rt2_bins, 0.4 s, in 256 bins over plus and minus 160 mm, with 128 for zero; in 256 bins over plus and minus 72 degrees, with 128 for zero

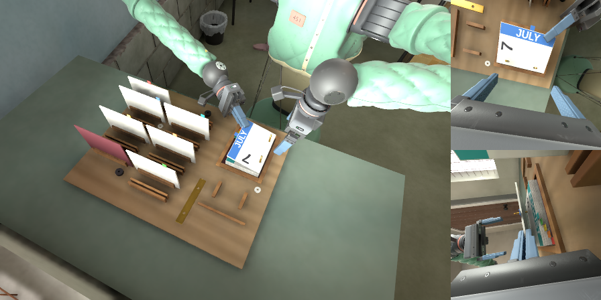R 647 43 903, 46 87 -16, 4 -20 -98, 3. L 660 174 979, 5 -23 -97, -98 -19 0, 110. Base. Camera 1087 260 1530, -45 -29 -85, -57 82 2

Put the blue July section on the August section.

0 128 128 127 127 128 128 255 128 128 128 128 128 128 0 128 128 128
